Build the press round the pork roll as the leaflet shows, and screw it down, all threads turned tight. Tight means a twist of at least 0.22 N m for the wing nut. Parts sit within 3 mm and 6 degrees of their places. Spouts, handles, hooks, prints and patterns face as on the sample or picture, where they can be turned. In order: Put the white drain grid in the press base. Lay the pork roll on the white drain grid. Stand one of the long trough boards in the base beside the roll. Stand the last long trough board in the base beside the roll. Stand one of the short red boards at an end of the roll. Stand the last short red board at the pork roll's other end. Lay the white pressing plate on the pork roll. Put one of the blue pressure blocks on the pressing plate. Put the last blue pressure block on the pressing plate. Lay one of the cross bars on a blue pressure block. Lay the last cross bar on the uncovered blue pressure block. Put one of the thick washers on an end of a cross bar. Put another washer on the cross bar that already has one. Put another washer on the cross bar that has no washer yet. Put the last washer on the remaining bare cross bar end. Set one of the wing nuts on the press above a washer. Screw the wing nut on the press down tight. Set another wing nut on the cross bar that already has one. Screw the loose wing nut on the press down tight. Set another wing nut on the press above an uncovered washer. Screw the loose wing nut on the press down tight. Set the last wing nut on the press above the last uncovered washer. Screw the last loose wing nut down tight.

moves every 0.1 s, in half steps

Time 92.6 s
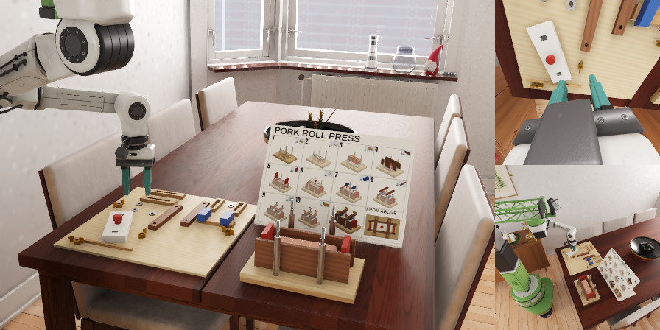C519 R428641590500600500600500502044e357562556

R407530541500490500500e470484457
R424538534500490500500
R451542522
R478540510
R493530502
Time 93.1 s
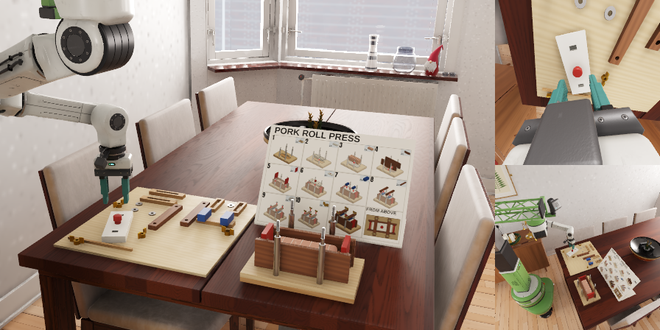C519 R413651597500600499600500508044e353563548

R500514500
hold
hold
hold
hold
R502512501500498500500
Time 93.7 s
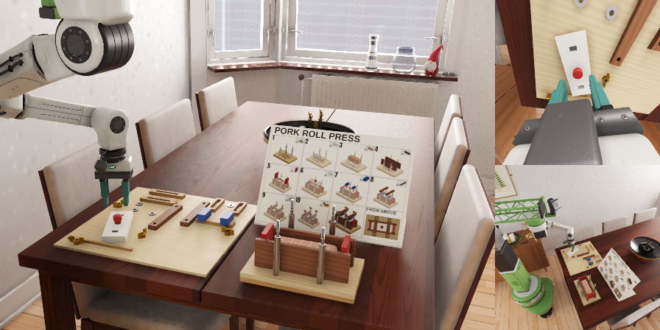C519 R413652597500600500600500508044e353564548

R502526501
R503540499
R500548500
R501546498
R500534500
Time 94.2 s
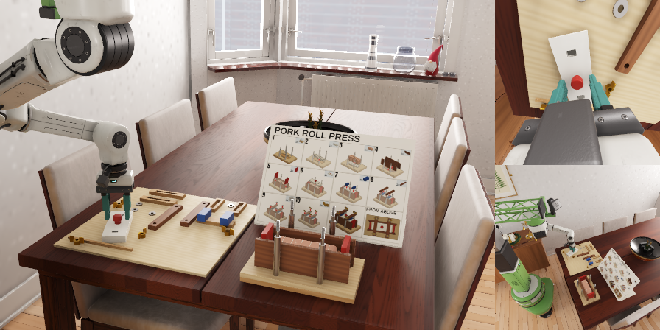C519 R414662597500600499600500509044e356570548

R500518500
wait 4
R500498500500500500460
R500498500500500500460
R500500500500500500460
hold
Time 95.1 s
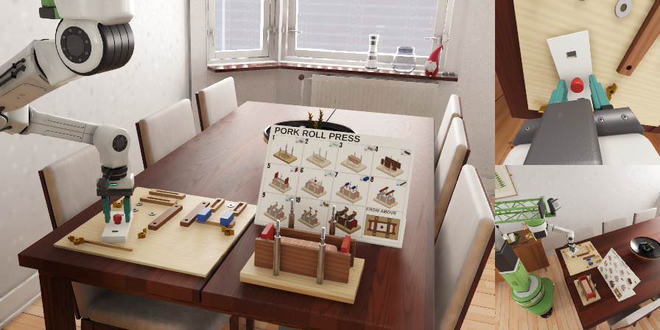C519 R414665597500600500600500509041e357571548

R500500500500500500460
hold
hold
hold
R500490500
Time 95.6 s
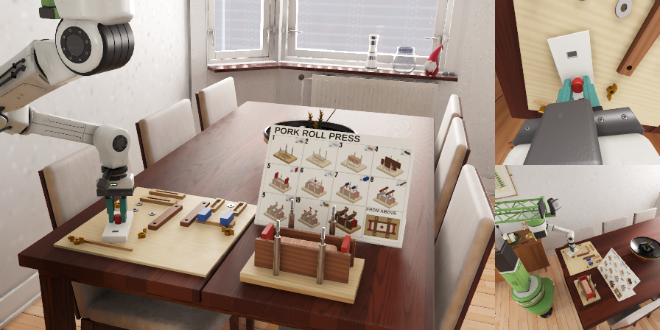C519 R414665597500600500600500509023e357571548

R500476500e494482504
R505456497500504500500e489470507
R518432491500508500500e488462511
R539422483500516500500e493462521
R561424474500528500500
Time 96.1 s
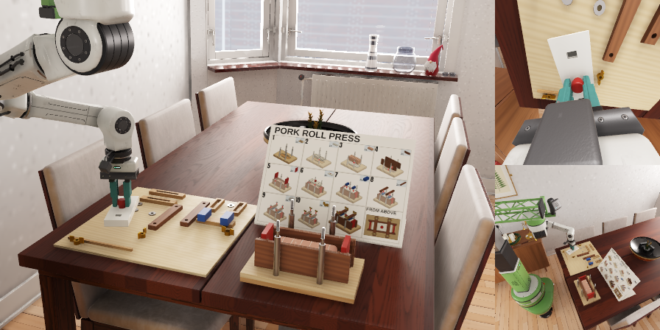C519 R419650594500600500600500500023e354564550

R578434467500536500500
R588444461500540500500
R595454459500542500500
R599460461500544500500e553492576
R600464459498546499500e564494580
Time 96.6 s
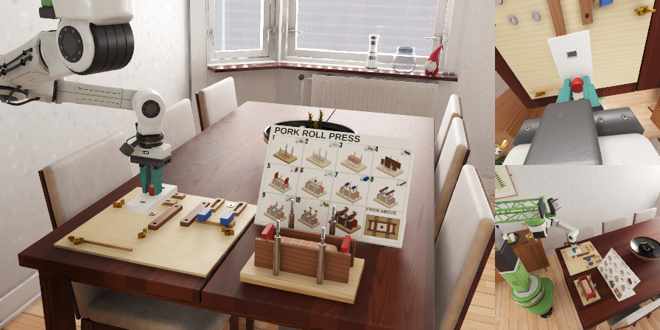C519 R441638585500600500594501466023e363560566

R600464457498546499500e573500579
R598464456500544500500e585504576
R598464458500544500500e594502575
R600464459501544498500e603498571
R600464457501544498500e611498566
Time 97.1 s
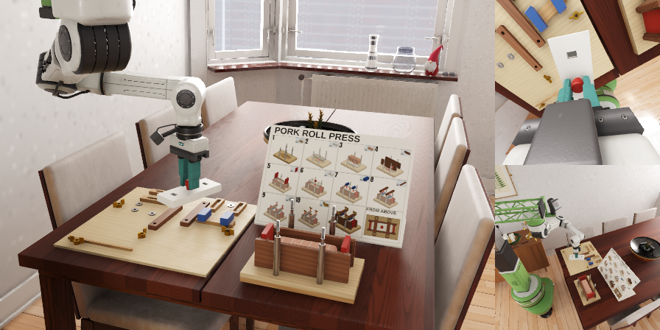C519 R470628573500600500570500428023e386560586

R598464456500544500500e617496559
R600464459498546499500e622492550
R600466459498546499500e626488541
R600466459500544500500e629488531
R598464458501544498500e628484521
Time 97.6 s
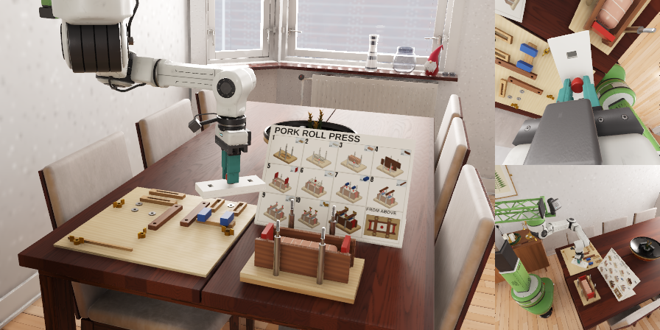C519 R496619562499600500535500406023e419557599

R598464458501544498500e624480513
R600466459501544498500e625478503
R600470457500546500500e622482493
R600478457500546500500e616484485
R598488458500544500500e611486477
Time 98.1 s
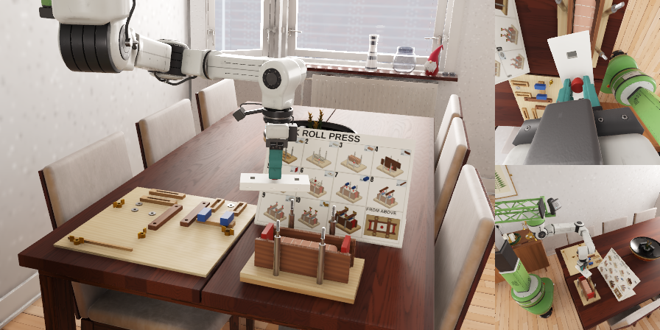C519 R522612551499600500494500400023e452552599

R591504460500540500500e597494473
R578520467501536498500e579502471
R559542475499528497500e555514474
R538562485499518497500
R520578492500508500500
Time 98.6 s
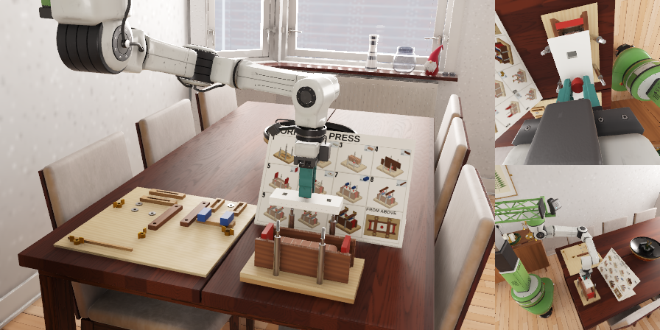C519 R539622544500600500469499405023e471555591

R507584498
R500576500
R497556501
R498534499e497512497
hold
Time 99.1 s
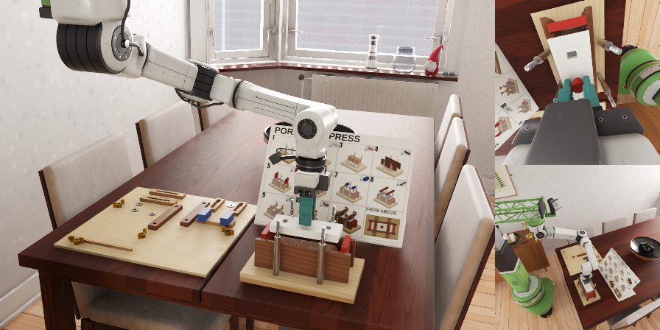C519 R539638544499600500469500405023e471564588

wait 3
R500498500
hold
hold
R500510500
R500522500
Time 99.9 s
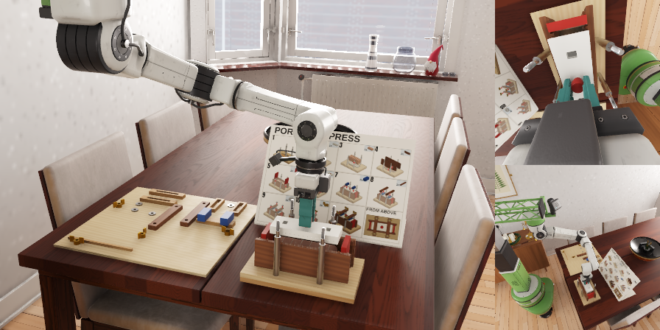C519 R539639544499600500469500405023e471564588

R500530500
R500528500
R500522500
R498514499
R498508499
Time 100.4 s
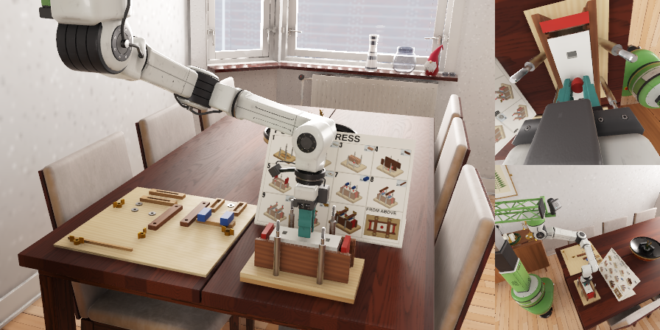C519 R539645544499600500469500405023e471568586

hold
hold
hold
R500498500500500500519
hold
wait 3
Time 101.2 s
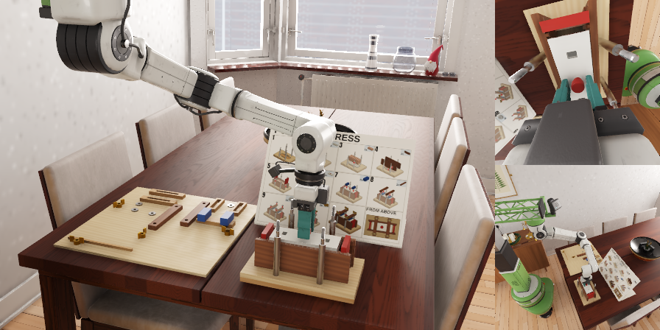C519 R539645544499600500469500405037e471568586

hold
R500500500
hold
R500492500
R500480500
R500456500
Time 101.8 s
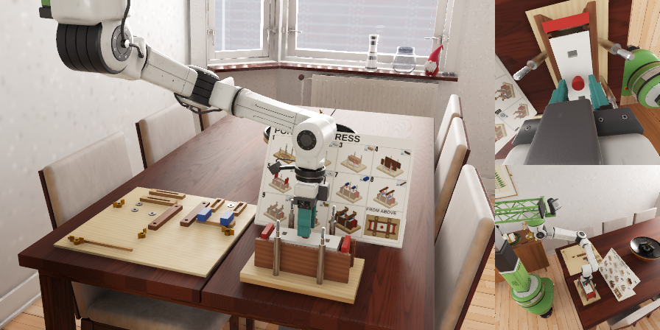C519 R539643544499600500469500405042e471567587

R500432500e501462515
R497418503501498498500e500454519
R491418510500494500500e491458520
R479434525500482500500e474468523
R464454547500466500500e449480528
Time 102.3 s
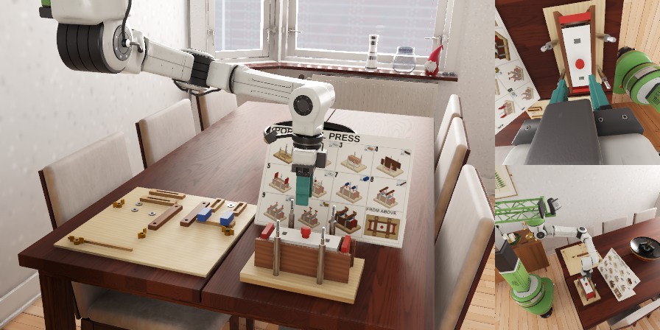C519 R536624548500600500478500403042e469557592

R447480565500452500500e425496530
R439502577500446500500e411506528
R436518580499442502500e407516520
R436526580499442502500e405520513
R436532580500442500500e405522507
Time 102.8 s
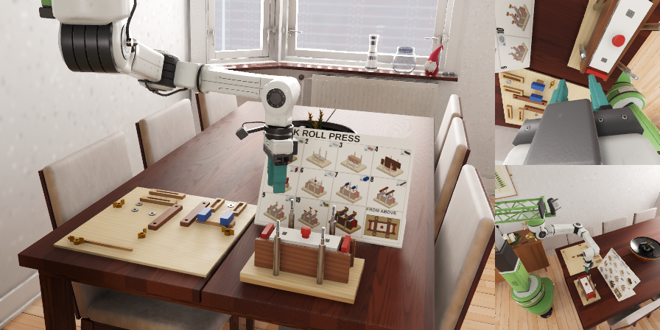C519 R520626568500600500528500404042e446559598

R436534580500442500500e409520502
R436534580500442500500e415520497
R436532580502442501500e418520492
R436532580502442501500e424520488
R436532580500442500500e429518485
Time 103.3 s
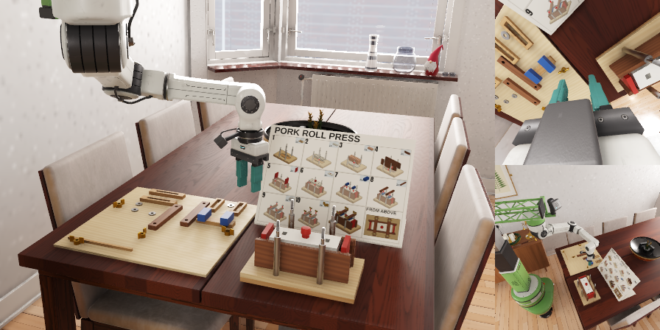C519 R505634587500600500569500428042e423565597

R439538579500444500500e439520482
R440544575500446500500e445522480
R450552562500454500500
R464558547502466501500
R479556527502480501500
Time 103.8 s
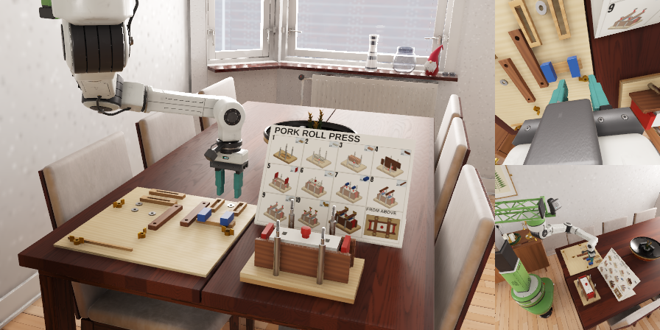C519 R490649605500600500594500466042e411571592

R490546511
R497530503
R500512500500500500500
hold
hold
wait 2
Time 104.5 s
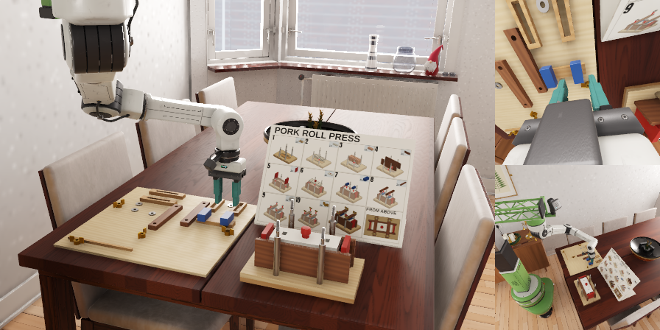C519 R489654606500600500595500468042e411575590

R500512500
R500526500
R501542498
R500548500e513518494
R500544500
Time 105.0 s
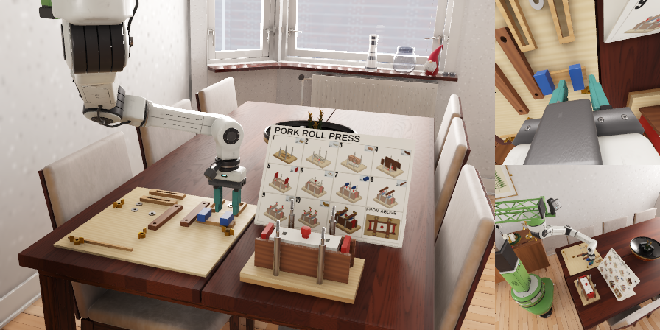C519 R490662606500600500595500468042e413579588

R500532500
R500518500
R500506500
hold
hold
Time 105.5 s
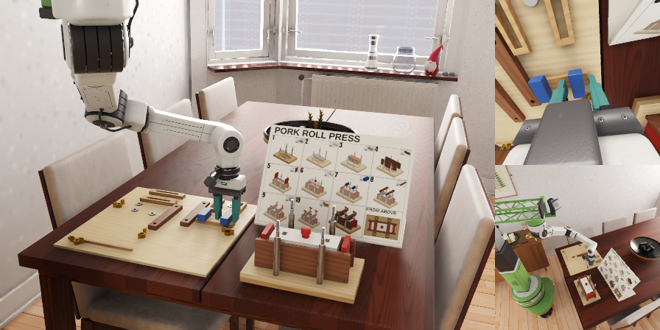C519 R489667606500600500595500468042e414580587

R500498500499500502500
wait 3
R501500498500500500460
R501500498500500500460
R500500500500500500460
hold
